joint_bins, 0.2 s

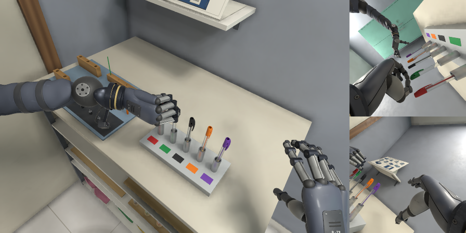R joints 12 61 -40 94 27 38 29, 542 -253 180, 68 60 -42, 31 29 91, 96, tips 15 -12 123, 21 106 124, 4 106 125, -13 107 122, -28 104 102. L joints 20 36 -44 107 88 -16 -133, 549 30 178, 93 -34 -13, 34 94 -2, 0, tips 17 -38 106, 19 -52 108, 6 -43 68, -10 -42 61, -22 -40 55. Torso joints 815. Base. Camera 214 -182 553, 58 38 -72, 61 -79 8

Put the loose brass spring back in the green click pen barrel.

128 128 128 128 128 128 128 255 128 128 128 128 128 128 128 128 128 128 128 128 128 128 128 128 128 128 128 125 128 131 1 128 128 128 128 128 128 128 128 128 128 128 128 128 128 128 128 128 128 128
